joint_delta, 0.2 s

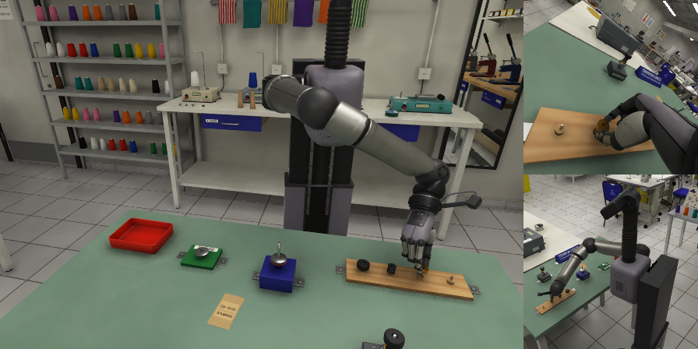R joints 96 -12 61 82 65 84 -30, 478 151 44, 20 15 -97, 71 -70 3, 9, tips 13 24 105, 13 54 106, 5 37 58, -8 35 52. Torso joints 817. Base. Camera 1029 -160 501, -91 -5 -42, -5 100 0

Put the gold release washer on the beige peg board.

R499502498503497498503491t499505499i501496499m500500501r500500500 B500500500
